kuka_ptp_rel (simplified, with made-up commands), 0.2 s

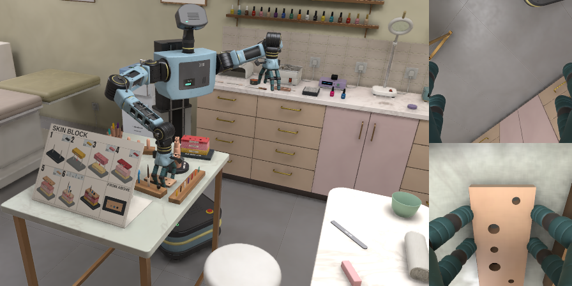R joints 89 66 -112 86 91 -67 83, 481 -407 16, 0 0 -100, 45 -89 0, 50, tips 19 -32 131, 19 35 131, -19 35 131, -19 -32 131. L joints 124 56 -98 106 -67 104 -144, 424 236 329, 0 0 -100, -97 26 0, 112, tips 19 66 131, 19 -66 131, -19 -66 131, -19 66 131. Torso joints 684. Base. Camera 1664 -1105 809, -71 57 -41, 62 79 4

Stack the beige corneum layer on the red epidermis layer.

R: PTP_REL {A1 2.81, A2 1.72, A3 1.50, A4 1.90, A5 0.18, A6 -4.10, A7 0.01}
R: GRIP(35.3)
R: SET_thumb({thumb_x 0.0, thumb_y -1.1, thumb_z 0.3})
R: SET_index({index_x 0.0, index_y 1.0, index_z 0.0})
R: SET_middle({middle_x 0.0, middle_y 1.0, middle_z 0.0})
R: SET_ring({ring_x 0.0, ring_y -1.2, ring_z 0.6})
L: PTP_REL {A1 0.02, A2 0.05, A3 0.01, A4 0.06, A5 0.01, A6 0.01, A7 0.02}
